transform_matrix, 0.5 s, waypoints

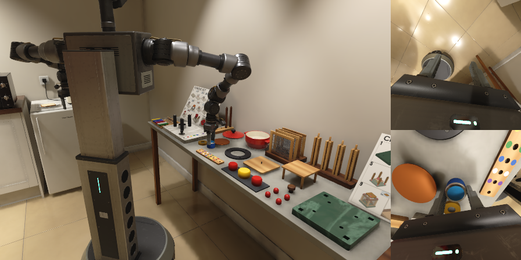R 313 -443 42, 0 0 -100, -97 24 0, 47. L 341 560 192, 0 0 -100, 96 -28 0, 68. Base. Camera -1002 -681 587, 91 23 -33, 25 -97 0
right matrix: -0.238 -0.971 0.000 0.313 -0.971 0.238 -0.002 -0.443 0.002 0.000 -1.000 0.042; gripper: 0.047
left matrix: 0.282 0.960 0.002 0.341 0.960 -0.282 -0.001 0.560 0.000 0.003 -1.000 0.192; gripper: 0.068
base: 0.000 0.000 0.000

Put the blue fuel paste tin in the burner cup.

right matrix: -0.238 -0.971 0.000 0.337 -0.971 0.238 -0.002 -0.416 0.002 0.000 -1.000 0.102; gripper: 0.038
left matrix: 0.288 0.958 0.005 0.341 0.958 -0.288 -0.002 0.559 0.000 0.006 -1.000 0.192
